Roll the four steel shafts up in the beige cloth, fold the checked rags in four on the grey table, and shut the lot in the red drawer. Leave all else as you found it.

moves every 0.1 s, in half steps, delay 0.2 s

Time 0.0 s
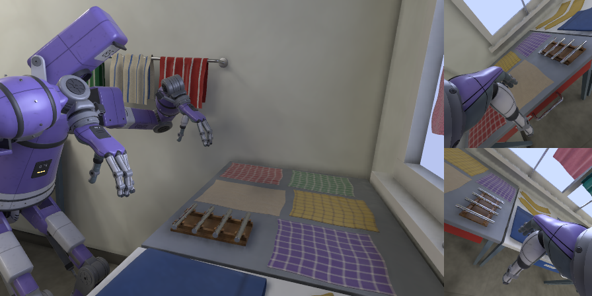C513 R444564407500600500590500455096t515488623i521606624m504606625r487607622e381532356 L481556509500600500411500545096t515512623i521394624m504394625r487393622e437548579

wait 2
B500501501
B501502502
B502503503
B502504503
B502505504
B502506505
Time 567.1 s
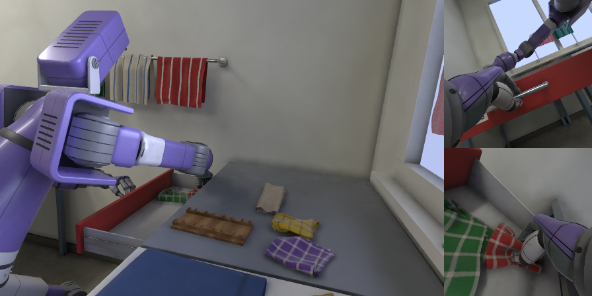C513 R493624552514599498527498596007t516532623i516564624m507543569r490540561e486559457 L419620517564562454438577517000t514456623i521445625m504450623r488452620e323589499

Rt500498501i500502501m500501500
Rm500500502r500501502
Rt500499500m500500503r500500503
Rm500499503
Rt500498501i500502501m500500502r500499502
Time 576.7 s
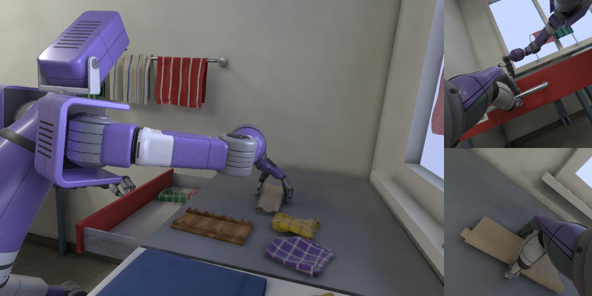C513 R556595486501600503596500473085t515497624i521596627m504598625r488598622e516545417 L419620517564562454438577517000t514456623i521445625m504450623r488452620e323589499

Ri500505498m500495500r500496500
Rt500504500i500509498m500495500r500496500
Rt500504500m500495500r500496500
Rt500504500m500495500r500496500
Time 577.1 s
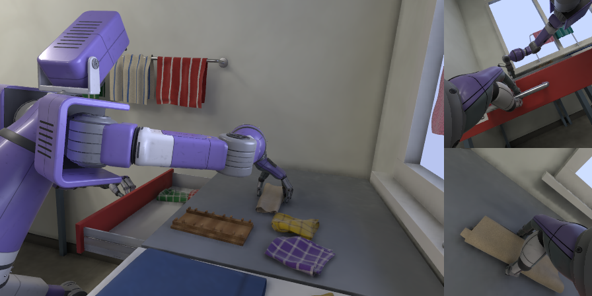C513 R556595486501600503596500473077t515502625i520595627m504592625r488593622e516545417 L419620517564562454438577517000t514456623i521445625m504450623r488452620e323589499

Rt500504500m500495500r500496500
Rt500504500m500495500r500495500
Rt500504500m500495500r500495500
Rt500504500m500495500r500495500
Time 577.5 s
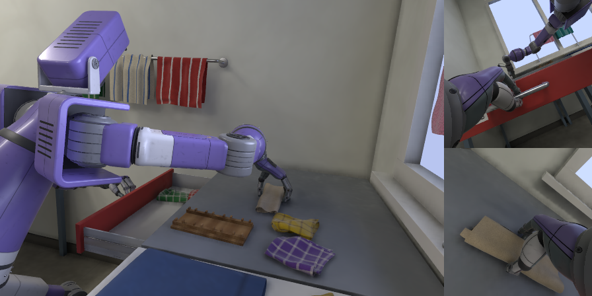C513 R556595486501600503596500473073t515506625i521602626m504586625r488588622e516545417 L419620517564562454438577517000t514456623i521445625m504450623r488452620e323589499

Rt500504500m500495500r500495500
Rm500495500r500495500
Rt500504500m500495500r500495500
Rm500494500r500495500
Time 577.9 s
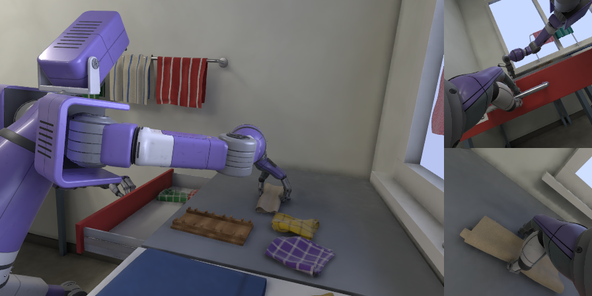C513 R556595486501600503596500473067t515509625i521602625m504581626r488582622e516545417 L419620517564562454438577517000t514456623i521445625m504450623r488452620e323589499

Rr500495500
Rt500499500m500494499r500495500
Rt500510499i500496501m500496498r500508500
Rt501523498i500489503m500493498
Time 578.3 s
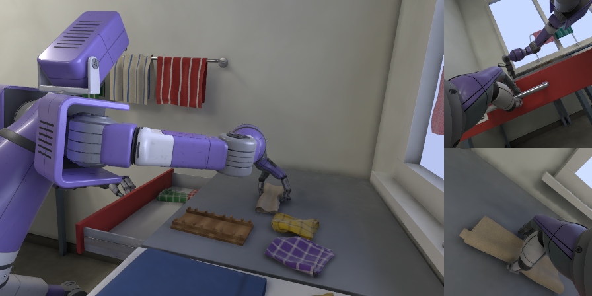C513 R556595486501600503596500473067t515509625i521602625m504579626r488578622e516545417 L419620517564562454438577517000t514456623i521445625m504450623r488452620e323589499

Rt502533494i500485503m500491497
Ri500488501m500488497r500502499
Rt501528494i500492501m501485497r500499500
Rt500526494i500494500m501482497r500497500
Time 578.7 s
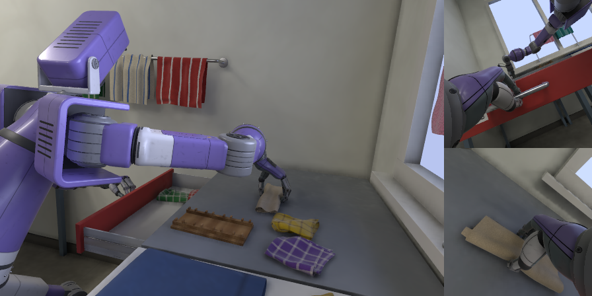C513 R555595486501600503596500473055t517516624i520589628m503584626r488586622e516545417 L419620517564562454438577517000t514456623i521445625m504450623r488452620e323589499

Rm501481497 Lt501483493
Rt500527494r500498500
Ri500494500
Rt500527493m502480496r500498500
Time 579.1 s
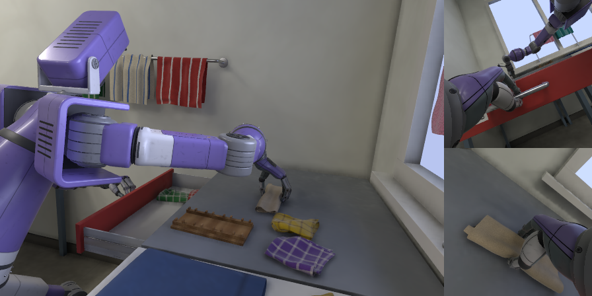C513 R555595486501600503596500473054t517517624i521587628m503585626r488583622e516545417 L419620517564562454438577517000t514456623i521445625m504450623r488452620e323589499

hold
Ri500493500
hold
hold
Rt500528493
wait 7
R500502500501500499500
hold
R500502500500500497500
R500504500499500496500
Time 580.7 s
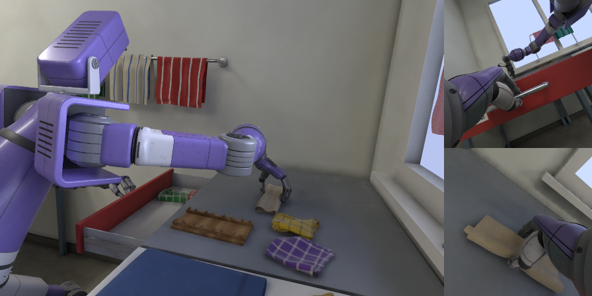C513 R555595486501600503596500473054t517517624i521587628m504585626r488583622e516545417 L419620517564562454438577517000t514456623i521445625m504450623r488452620e323589499

R500504500498500493500
R500504500
R500504500499500496500
R500504500499500496500
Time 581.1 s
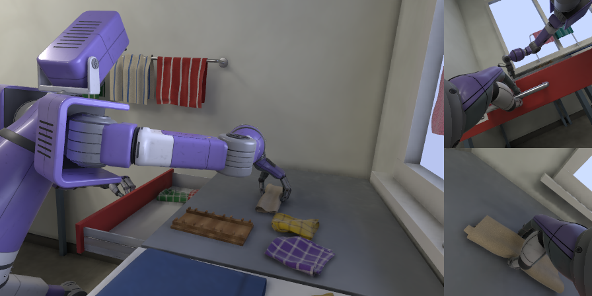C513 R555595486504600503596496473054t517517624i521587628m504585626r488583622e516545417 L419620517564562454438577517000t514456623i521445625m504450623r488452620e323589499

hold
Ri500493500
hold
hold
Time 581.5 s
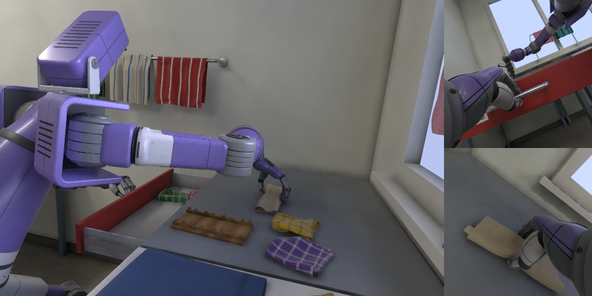C513 R555595486506600502596495473054t517517624i521587628m504585626r488583622e516545417 L419620517564562454438577517000t514456623i521445625m504450623r488452620e323589499

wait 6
R501500499
R501498499
R501496499 Lt502482492
R500492500
R500490500 Lt501483492
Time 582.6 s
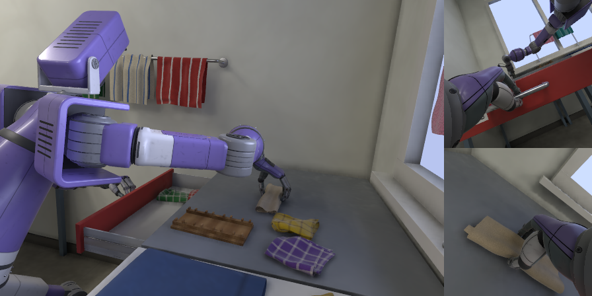C513 R555595486506600502596495473054t517517624i521587628m504585626r488583622e516545417 L419620517564562454438577517000t514456623i521445625m504450623r488452620e323589499

R500492500m500480497r500498500
R500494500t500524494i500495499
R500492500t500518496i500498499m500483497r500498500
R500492500t500512498i500502499m501484497r500498500
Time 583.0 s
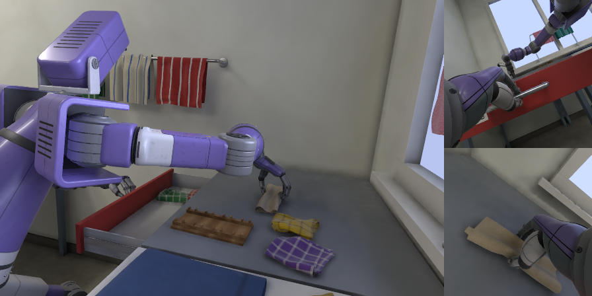C513 R555593486506600502596494473048t517520624i521585628m503582626r488581622e516544417 L419620517564562454438577517000t514456623i521445625m504450623r488452620e323589499

R500490500t499507499i500505499m501485497r500497500
R500488500t499504500i500506500m501486498
R499490499t499504499i500502499m501490498r500497500
Rt500503500i500498500m500496500r500497500
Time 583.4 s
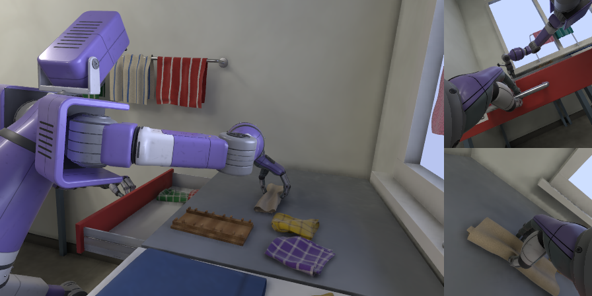C513 R556592486506600502596494473040t516525623i521588626m504573625r488578622e516544417 L419620517564562454438577517000t514456623i521445625m504450623r488452620e323589499

R500496500t500505499m500497500
R500498500t500506499i500496500m500496500r500498500
Rt500506499i500495500r500498500
Rt500506498i500495499m500496499r500497500
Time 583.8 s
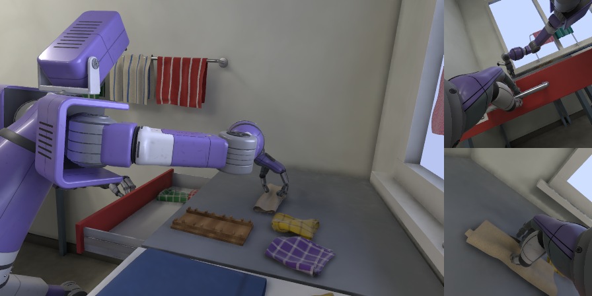C513 R555590486506600502596494473032t516529623i521588626m504565625r488575622e516543417 L419620517564562454438577517000t514456623i521445625m504450623r488452620e323589499

Rt500507498i500495499m500496499r500497500
Rt500508498i500494499m500495499r500496500
Rt500508499i500494500m500495500r500496500
Rt501507499i500494500m500495500r500496500
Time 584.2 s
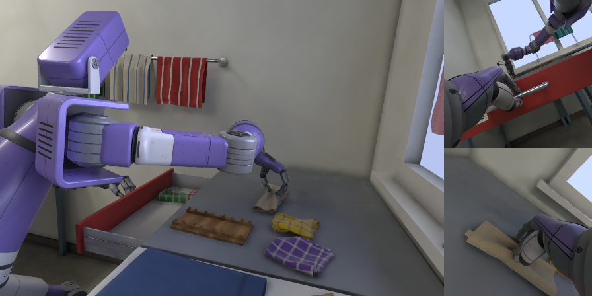C513 R555590486506600502596494473019t516537621i521581625m504561624r488572622e516543417 L419620517564562454438577517000t514456623i521445625m504450623r488452620e323589499

Rt501507498i500494499m500494499r500496500
Rt501508498i500494499m500493498r500495500
Rt498487505i500499500m500500501r500497500
Rt498489506i500498501m500498502r500494500
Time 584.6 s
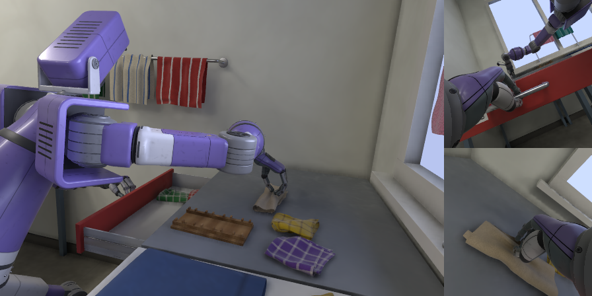C513 R556591486506600502596494473003t517546619i521573625m504555624r488567622e516543417 L419620517564562454438577517000t514456623i521445625m504450623r488452620e323589499

Rt498492504i500498501m500498502r500494500
Rt500501501i500496500m500496500r500494500 L500500500
Rt500505500i500495500m500494500r500494500
Ri500495500m500495500r500494500
